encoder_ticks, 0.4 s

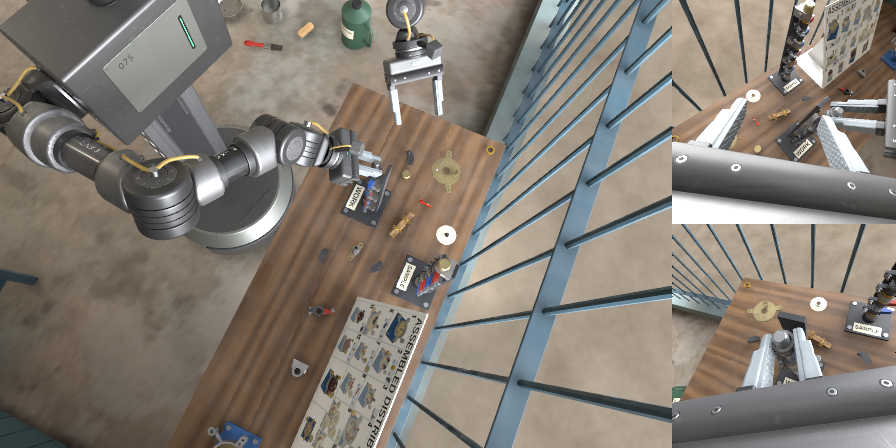R joints 109 -3 -114 94 -34 -24 -38, 596 151 1048, 56 52 -65, 68 -73 0, 22. L joints 123 58 -120 115 -35 -3 -67, 607 272 1133, 62 -45 -64, -58 -81 1, 80. Torso joints 745. Base. Camera 780 -204 2016, -17 19 -97, 77 64 0
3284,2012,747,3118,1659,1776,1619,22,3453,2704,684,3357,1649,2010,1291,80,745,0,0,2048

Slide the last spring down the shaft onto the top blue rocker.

3238,2003,710,3110,1701,1737,1594,16,3452,2705,684,3359,1650,2008,1291,80,746,0,0,2048
